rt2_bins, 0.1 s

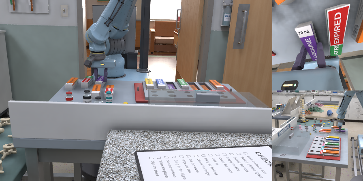R 370 -29 887, 0 0 -100, -7 -100 0, 29. Base. Camera 1495 142 1189, -95 0 -30, -1 100 3

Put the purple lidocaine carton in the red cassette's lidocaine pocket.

0 128 130 136 128 128 129 159 128 128 128
